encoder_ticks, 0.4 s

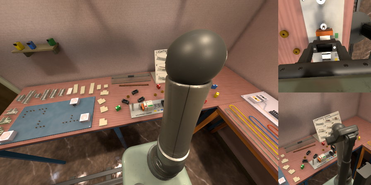R joints -15 12 -45 127 12 45 -129, 376 -164 85, 0 0 -100, -100 -2 0, 55. Torso joints 472. Base. Head -12 49. Camera 8 134 631, 65 -13 -75, -20 -98 0
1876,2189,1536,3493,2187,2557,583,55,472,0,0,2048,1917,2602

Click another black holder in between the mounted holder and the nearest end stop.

1883,2201,1542,3501,2201,2540,576,45,472,0,0,2048,1917,2602
